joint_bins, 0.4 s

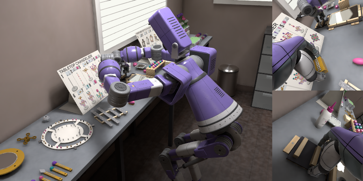R joints 127 7 -98 47 63 -103 120, 684 -138 22, 3 0 -100, 15 -99 0, 47, tips 15 5 125, 15 90 126, 6 43 72, -10 40 65. L joints 149 78 -94 121 104 -66 0, 465 230 153, 0 0 -100, -71 71 0, 40, tips 15 -18 124, 23 -72 126, 7 -73 126, -10 -43 56. Torso joints 254. Base. Camera -527 1295 827, 54 -71 -45, -80 -59 -3

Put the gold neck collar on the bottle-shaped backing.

131 129 130 130 128 124 127 124 128 128 128 128 127 128 128 128 128 128 128 129 128 128 128 128 128 128 128 66 128 128 128 128 128 128 128 128 128 128 128 128 128 128 128 128
